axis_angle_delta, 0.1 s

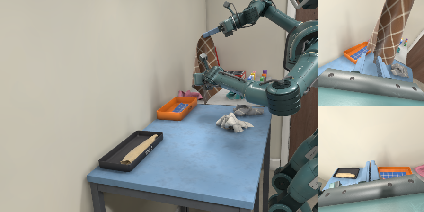R 496 22 409, 91 22 -35, 24 -97 1, 2. L 483 148 230, 48 -84 -24, -87 -50 0, 32. Base. Camera 124 1398 499, 40 -87 -28, -92 -40 -7

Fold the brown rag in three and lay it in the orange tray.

right position: 0.0 0.1 0.0; rotation: -0.01 -0.04 -1.00 6.5; gripper: 0.0
left position: 0.9 -0.7 0.0; rotation: 0.33 0.14 0.93 4.1
base: 0.0 0.0 0.0
